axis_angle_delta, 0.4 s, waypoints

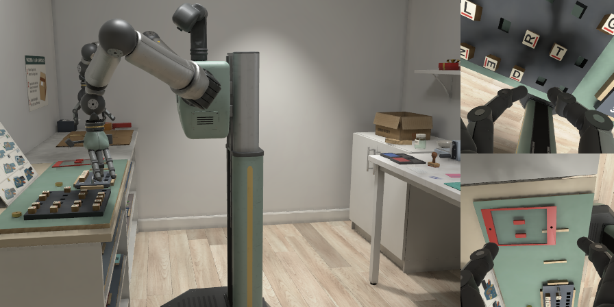R 511 -410 202, -1 0 -100, -100 -1 1, 100, tips 0 -59 145, 23 101 130, 0 58 147, -23 102 129. L 410 218 96, -3 5 -100, 34 -94 -5, 24, tips 0 22 145, 23 -102 129, 0 -20 146, -23 -103 129. Base. Camera 216 1772 454, -15 -97 -19, -99 16 0

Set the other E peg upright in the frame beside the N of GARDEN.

right position: 0.0 0.0 0.0; gripper: 10.0; thumb: 0.0 0.0 0.0; index: 0.0 0.2 -0.1; middle: 0.0 0.0 0.0; ring: 0.0 0.0 0.0
left position: -1.0 6.9 -1.3; rotation: 0.01 0.00 -1.00 16.8; thumb: 0.0 0.0 0.0; index: 0.0 0.0 0.0; middle: 0.0 0.0 0.0; ring: 0.0 0.0 0.0
base: 0.0 0.0 0.0
